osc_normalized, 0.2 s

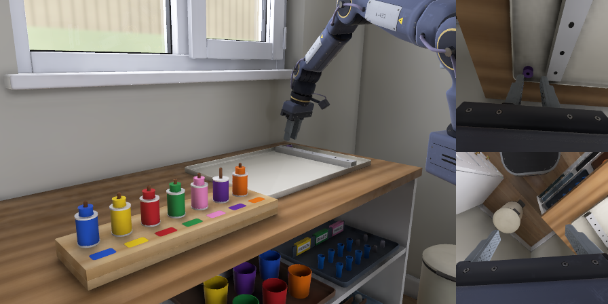R 377 -10 291, 0 0 -100, 0 100 0, 110. L 686 356 53, 20 16 -97, -62 79 0, 27. Base. Camera -527 665 289, 97 -8 -23, -8 -100 0

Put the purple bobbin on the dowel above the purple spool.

[0.000, 0.000, 0.000, 0.000, 0.000, 0.000, -1.00, 0.045, -0.005, -0.041, -0.006, 0.007, -0.015, 0.51, 0.000, 0.000, 0.000]
